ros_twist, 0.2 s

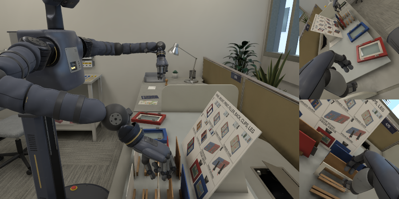R 562 -454 145, 6 0 -100, 99 8 6, 17, tips 15 31 124, 23 63 125, 6 62 125, -10 41 66, -21 39 60. L 503 445 266, 0 0 -100, -16 99 0, 32, tips 15 -23 124, 24 -70 125, 7 -71 126, -10 -40 66, -21 -39 59. Base. Camera 600 -990 541, -11 95 -29, 99 11 -1

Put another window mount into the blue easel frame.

right_twist: {linear: {x: -0.003, y: -0.002, z: -0.052}, angular: {x: 0.00, y: 0.00, z: 0.00}}
right_gripper: {position: 0.017}
right_thumb: {thumb_x: 0.000, thumb_y: 0.000, thumb_z: 0.000}
right_index: {index_x: 0.000, index_y: 0.000, index_z: 0.000}
right_middle: {middle_x: 0.000, middle_y: 0.000, middle_z: 0.000}
right_ring: {ring_x: 0.000, ring_y: 0.000, ring_z: 0.000}
right_little: {little_x: 0.000, little_y: 0.000, little_z: 0.000}
left_twist: {linear: {x: 0.000, y: 0.000, z: 0.000}, angular: {x: 0.00, y: 0.00, z: 0.00}}
left_gripper: {position: 0.032}
left_thumb: {thumb_x: 0.000, thumb_y: 0.000, thumb_z: 0.000}
left_index: {index_x: 0.000, index_y: 0.000, index_z: 0.000}
left_middle: {middle_x: 0.000, middle_y: 0.000, middle_z: 0.000}
left_ring: {ring_x: 0.000, ring_y: 0.000, ring_z: 0.000}
left_little: {little_x: 0.000, little_y: 0.000, little_z: 0.000}
cmd_vel: {linear: {x: 0.000, y: 0.000}, angular: {z: 0.00}}
